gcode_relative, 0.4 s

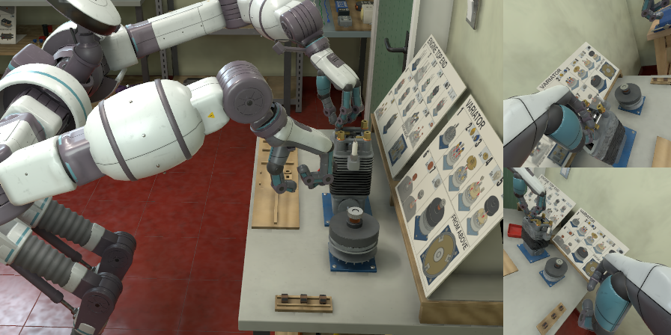R 719 -525 286, 0 0 -100, 94 34 0, 9, tips 24 37 133, 26 79 135, 9 54 93. L 814 -110 242, 5 -2 -100, -82 57 -5, 1, tips 23 -48 152, 34 -70 154, 9 -70 153. Base. Camera 686 -1513 896, -5 87 -49, 100 5 -1

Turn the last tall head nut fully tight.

T1 G91 G1 X0.0 Y0.0 Z0.0 A0.0 B0.0 C0.0 S9.0
T2 G91 G1 X-0.5 Y-0.1 Z-0.1 A0.0 B0.0 C0.0 S2.3
T2 M100 (thumb) 4.0 19.5 8.0
T2 M100 (index) 3.2 -14.3 5.1
T2 M100 (middle) 0.6 -5.7 2.6
